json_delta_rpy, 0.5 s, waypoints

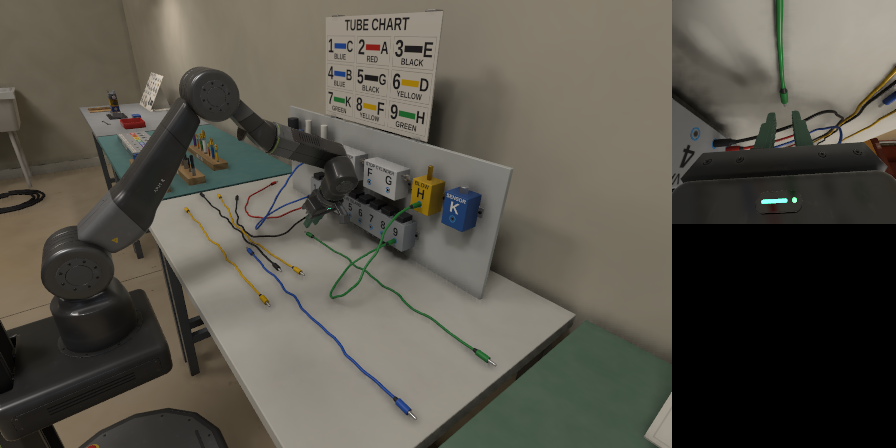R 650 47 914, -7 57 -82, -99 -11 0, 22. Base. Camera 106 -821 1422, 53 72 -45, 81 -59 1

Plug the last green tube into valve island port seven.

{"arm": {"position": {"x": -1.4, "y": 0.3, "z": -37.2}, "rotation": {"roll": -0.3, "pitch": -0.2, "yaw": 0.5}, "grip": 0.21}, "base": {"forward": 0.1, "left": 0.0, "turn_left": 0.0}}
